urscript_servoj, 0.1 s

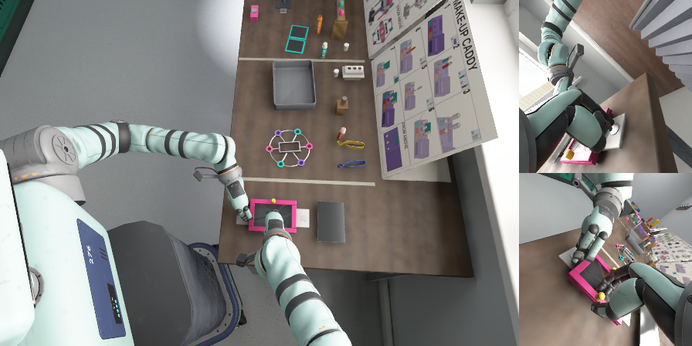R joints 101 38 -113 109 -149 28 -122, 432 18 29, 0 0 -100, 44 90 0, 22, tips 12 22 104, 20 56 105, 5 57 105. L joints 18 36 -25 112 105 -71 -38, 378 80 13, 3 -42 -91, -7 91 -42, 0, tips 18 -37 67, 14 -42 105, 5 -37 62. Torso joints 201. Base. Camera 362 -134 850, 11 35 -93, 92 -39 -4
servoj([1.7657, 0.6641, -1.9709, 1.9030, -2.5920, 0.4883, -2.1287]) # right
rq_move(187) # right
set_thumb([0.012, 0.022, 0.104]) # right
set_index([0.020, 0.056, 0.105]) # right
set_middle([0.005, 0.057, 0.105]) # right
servoj([0.3147, 0.6342, -0.4277, 1.9481, 1.8301, -1.2329, -0.6630]) # left
rq_move(255) # left
set_thumb([0.018, -0.037, 0.067]) # left
set_index([0.014, -0.042, 0.105]) # left
set_middle([0.005, -0.037, 0.062]) # left
set_torso([0.201])
set_base([0.000, 0.000, 0.0000])

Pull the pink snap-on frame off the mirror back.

servoj([1.7709, 0.6653, -1.9726, 1.9026, -2.5856, 0.4845, -2.1299]) # right
rq_move(206) # right
set_thumb([0.012, 0.026, 0.104]) # right
set_index([0.020, 0.052, 0.105]) # right
set_middle([0.005, 0.053, 0.105]) # right
servoj([0.3118, 0.6234, -0.4373, 1.9310, 1.8126, -1.2325, -0.6743]) # left
set_index([0.015, -0.038, 0.104]) # left
